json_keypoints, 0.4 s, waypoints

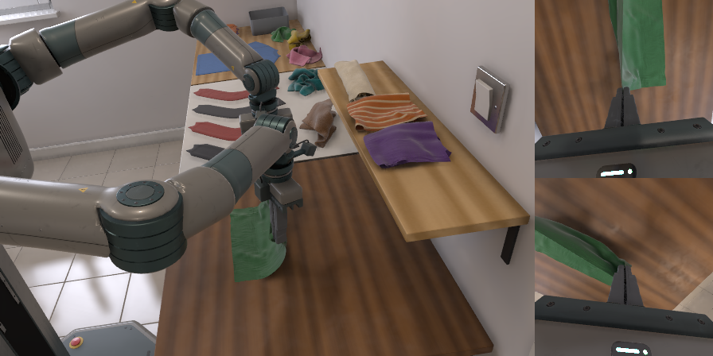R 668 -84 875, -6 1 -100, 37 -93 -3, 2. L 680 148 894, 0 -5 -100, -100 0 0, 2. Base. Camera 643 -810 1528, 2 83 -56, 99 -10 -11
{"right": {"points": [675.3, -85.5, 995.0, 664.1, -74.1, 875.5, 672.1, -94.2, 874.8]}, "left": {"points": [679.8, 153.9, 1013.9, 668.9, 148.1, 894.0, 690.5, 148.0, 894.0]}, "base": [0.0, 0.0, 0.000]}

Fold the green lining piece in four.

{"right": {"points": [674.7, -83.7, 992.7, 665.2, -74.0, 873.0, 672.6, -92.6, 872.6]}, "left": {"points": [680.4, 154.1, 1011.5, 670.5, 148.3, 891.6, 690.5, 148.2, 891.7]}, "base": [0.1, 0.0, 0.000]}
